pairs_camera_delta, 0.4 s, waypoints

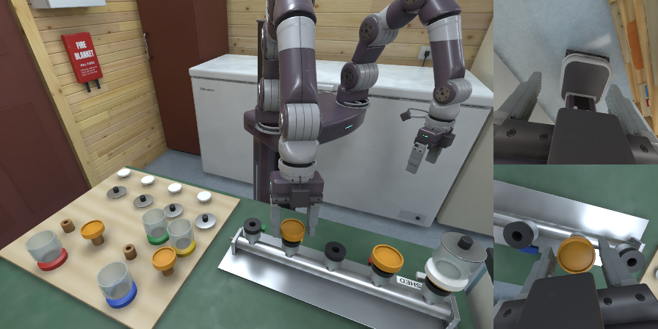R 95 133 539, 1 92 38, -100 1 0, 63. L 542 -3 802, 2 84 55, -86 29 -42, 94. Base. Camera 537, -2 -84 -54

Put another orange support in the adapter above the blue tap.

R: position x=+0 y=-6 z=-4 rotation rx=-0.1 ry=+0.0 rz=+0.0 | L: position x=+0 y=+0 z=+0 | base forward=+0 left=+0 turn_left=+0.0
